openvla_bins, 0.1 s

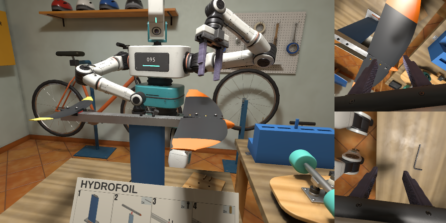R -138 188 1040, -1 96 27, -23 26 -94, 64. L 154 -134 749, -11 99 -10, 85 15 51, 64. Base. Camera 588, 1 -96 -27

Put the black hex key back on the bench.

128 128 128 128 128 128 127 128 127 129 130 128 125 128 128 128 128
